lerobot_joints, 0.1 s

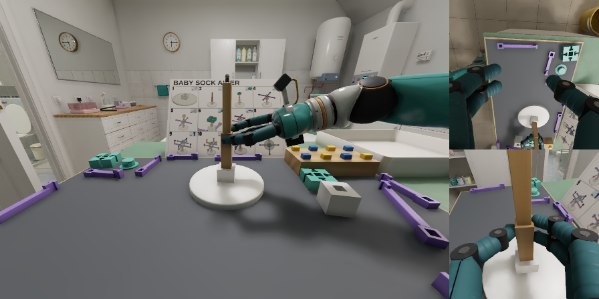R joints 60 57 -54 101 127 -30 29, 501 -14 127, 18 93 -31, 98 -18 1, 16, tips 0 -16 145, 12 17 146, -12 17 146. L joints 120 91 -86 94 -67 103 30, 434 381 309, 0 0 -100, 100 0 0, 55, tips 0 37 145, 12 -36 147, -12 -36 147. Torso joints 469. Base. Head 0 20. Camera 201 0 210, 94 0 -34, 0 -100 0
{"right_j1.pos": 60.3, "right_j2.pos": 56.8, "right_j3.pos": -54.1, "right_j4.pos": 101.3, "right_j5.pos": 127.2, "right_j6.pos": -30.3, "right_j7.pos": 28.8, "right_grip.pos": 13, "right_thumb_x.pos": 0.0, "right_thumb_y.pos": -16.3, "right_thumb_z.pos": 144.6, "right_index_x.pos": 11.5, "right_index_y.pos": 16.8, "right_index_z.pos": 145.9, "right_middle_x.pos": -11.5, "right_middle_y.pos": 16.8, "right_middle_z.pos": 146.2, "left_j1.pos": 119.8, "left_j2.pos": 90.5, "left_j3.pos": -85.7, "left_j4.pos": 94.2, "left_j5.pos": -67.4, "left_j6.pos": 103.4, "left_j7.pos": 30.3, "left_grip.pos": 44, "left_thumb_x.pos": 0.0, "left_thumb_y.pos": 36.5, "left_thumb_z.pos": 145.4, "left_index_x.pos": 11.5, "left_index_y.pos": -35.7, "left_index_z.pos": 146.7, "left_middle_x.pos": -11.5, "left_middle_y.pos": -35.7, "left_middle_z.pos": 146.9, "t1.pos": 469.0, "forward.pos": 0.0, "left.pos": 0.0, "turn_left.pos": 0.0, "pan.pos": 0.0, "tilt.pos": 20.1}

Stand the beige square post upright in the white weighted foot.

{"right_j1.pos": 60.3, "right_j2.pos": 56.8, "right_j3.pos": -54.1, "right_j4.pos": 101.3, "right_j5.pos": 127.1, "right_j6.pos": -30.4, "right_j7.pos": 28.8, "right_grip.pos": 3, "right_thumb_x.pos": 0.0, "right_thumb_y.pos": -17.4, "right_thumb_z.pos": 144.7, "right_index_x.pos": 11.5, "right_index_y.pos": 17.8, "right_index_z.pos": 146.0, "right_middle_x.pos": -11.5, "right_middle_y.pos": 17.9, "right_middle_z.pos": 146.2, "left_j1.pos": 119.8, "left_j2.pos": 90.5, "left_j3.pos": -85.7, "left_j4.pos": 94.2, "left_j5.pos": -67.4, "left_j6.pos": 103.4, "left_j7.pos": 30.3, "left_grip.pos": 44, "left_thumb_x.pos": 0.0, "left_thumb_y.pos": 37.6, "left_thumb_z.pos": 145.4, "left_index_x.pos": 11.5, "left_index_y.pos": -36.1, "left_index_z.pos": 146.7, "left_middle_x.pos": -11.5, "left_middle_y.pos": -36.0, "left_middle_z.pos": 147.0, "t1.pos": 469.0, "forward.pos": -0.1, "left.pos": -0.1, "turn_left.pos": 0.0, "pan.pos": 0.0, "tilt.pos": 20.1}
